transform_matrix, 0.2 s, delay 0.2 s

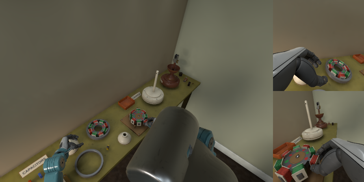R 424 -400 822, 76 0 -64, 1 -100 2, 25, tips 16 26 124, 22 66 125, 5 67 125. L 576 46 905, -1 -76 -65, -100 -1 3, 40, tips 15 -19 124, 21 -74 125, 4 -74 125. Base. Camera 50 219 1733, 47 -59 -65, -73 -68 8
right matrix: 0.644 0.012 0.765 0.424 0.023 -1.000 -0.003 -0.400 0.765 0.019 -0.644 0.822; gripper: 0.025; thumb: 0.016 0.026 0.124; index: 0.022 0.066 0.125; middle: 0.005 0.067 0.125
left matrix: 0.023 -1.000 -0.013 0.576 -0.645 -0.005 -0.764 0.046 0.763 0.026 -0.645 0.905; gripper: 0.040; thumb: 0.015 -0.019 0.124; index: 0.021 -0.074 0.125; middle: 0.004 -0.074 0.125
base: 0.000 0.000 0.000

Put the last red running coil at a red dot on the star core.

right matrix: 0.645 0.012 0.764 0.445 0.022 -1.000 -0.003 -0.400 0.764 0.019 -0.645 0.821; gripper: 0.011; thumb: 0.018 0.048 0.117; index: 0.021 0.051 0.120; middle: 0.004 0.060 0.122
left matrix: 0.024 -1.000 -0.014 0.577 -0.646 -0.005 -0.764 0.046 0.763 0.027 -0.645 0.905
